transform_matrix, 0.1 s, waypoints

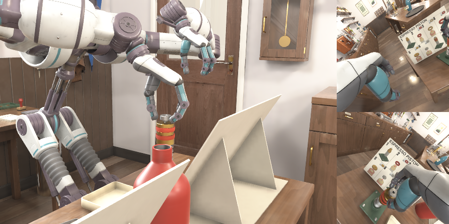R 677 -249 212, -1 -1 -100, 96 28 -1, 37, tips 21 29 153, 34 86 154, 9 86 154. L 566 127 308, 0 0 -100, -100 -1 0, 57, tips 21 -20 153, 30 -96 155, 6 -97 155. Base. Camera 1177 -997 408, -53 82 -20, 84 55 1
right matrix: -0.275 0.961 -0.008 0.677 0.961 0.275 -0.014 -0.249 -0.011 -0.011 -1.000 0.212; gripper: 0.037; thumb: 0.021 0.029 0.153; index: 0.034 0.086 0.154; middle: 0.009 0.086 0.154
left matrix: 0.010 -1.000 0.002 0.566 -1.000 -0.010 -0.001 0.127 0.001 -0.002 -1.000 0.308; gripper: 0.057; thumb: 0.021 -0.020 0.153; index: 0.030 -0.096 0.155; middle: 0.006 -0.097 0.155
base: 0.000 0.000 0.000

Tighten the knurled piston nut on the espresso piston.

right matrix: -0.364 0.931 -0.006 0.678 0.931 0.364 0.001 -0.249 0.003 -0.005 -1.000 0.213; thumb: 0.021 0.028 0.153; middle: 0.009 0.087 0.154
left matrix: 0.003 -1.000 -0.004 0.566 -1.000 -0.003 -0.003 0.128 0.003 0.004 -1.000 0.308; thumb: 0.021 -0.019 0.153; index: 0.030 -0.097 0.155; middle: 0.006 -0.097 0.154
